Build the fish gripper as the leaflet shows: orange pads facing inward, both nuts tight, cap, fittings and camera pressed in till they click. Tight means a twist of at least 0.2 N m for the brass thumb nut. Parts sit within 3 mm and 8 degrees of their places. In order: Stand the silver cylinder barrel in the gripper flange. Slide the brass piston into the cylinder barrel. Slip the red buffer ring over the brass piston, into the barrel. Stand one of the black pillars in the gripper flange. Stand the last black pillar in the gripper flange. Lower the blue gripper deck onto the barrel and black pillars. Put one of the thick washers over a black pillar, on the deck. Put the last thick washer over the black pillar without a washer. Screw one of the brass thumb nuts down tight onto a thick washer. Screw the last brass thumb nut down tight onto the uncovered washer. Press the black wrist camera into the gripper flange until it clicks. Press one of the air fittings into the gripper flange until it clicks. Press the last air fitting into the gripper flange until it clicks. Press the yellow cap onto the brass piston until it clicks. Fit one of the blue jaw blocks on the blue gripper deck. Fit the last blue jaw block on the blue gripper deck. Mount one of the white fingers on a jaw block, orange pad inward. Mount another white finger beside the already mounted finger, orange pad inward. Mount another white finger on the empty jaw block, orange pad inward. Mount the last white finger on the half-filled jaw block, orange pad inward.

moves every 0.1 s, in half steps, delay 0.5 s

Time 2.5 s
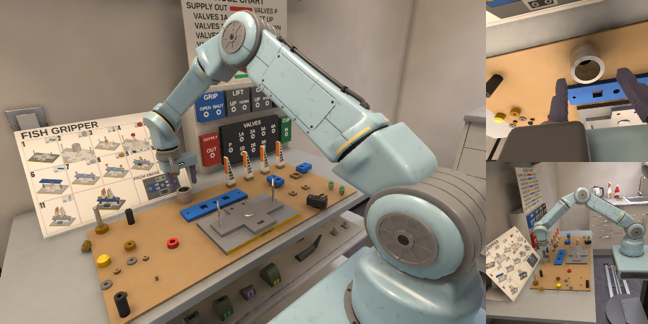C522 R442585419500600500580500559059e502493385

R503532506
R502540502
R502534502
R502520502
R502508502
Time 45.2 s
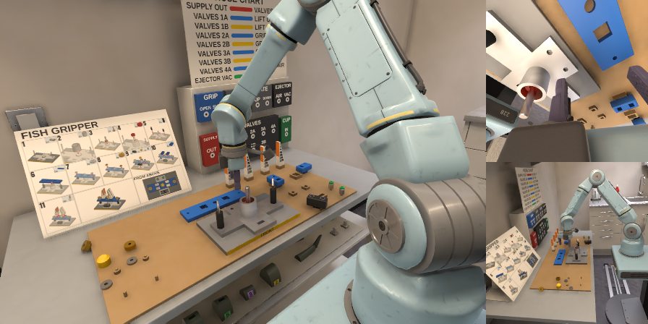C522 R483585408500600500461500592072e535476387

hold
R500500500
R500502498
R500508498
R500516500
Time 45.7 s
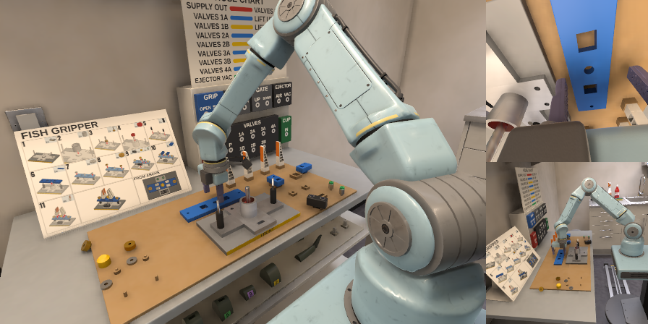C522 R476591409500600500440500580072e530482391

R500526500
R500532500
R498526502
R498514504
R498504502
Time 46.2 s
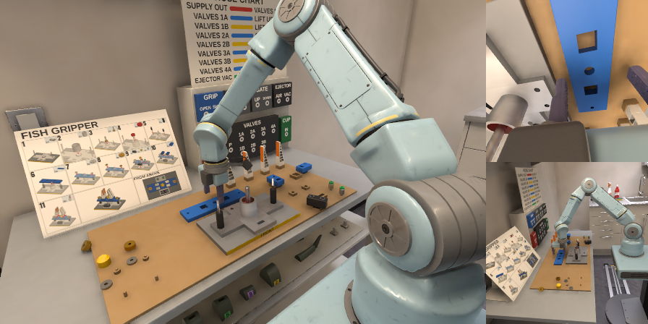C522 R476593409500600500440500580072e530483392

hold
hold
hold
R500500500500500500477
hold
